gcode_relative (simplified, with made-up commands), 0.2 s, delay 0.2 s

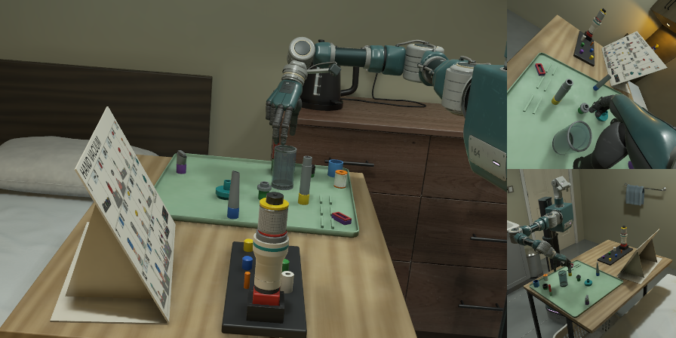R 356 -502 145, 0 -1 -100, 58 82 -1, 82, tips 15 -2 124, 24 95 125, 6 95 125, -10 40 66, -22 39 59. Base. Camera 880 1192 615, -24 -92 -31, -97 23 7

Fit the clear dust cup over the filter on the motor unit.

G91 G1 X-0.4 Y0.9 Z-20.6 A0.0 B0.0 C0.0 S69.5
M100 (thumb) 0.0 5.0 0.0
M100 (index) 0.0 -5.1 0.0
M100 (middle) 0.0 -3.8 0.0
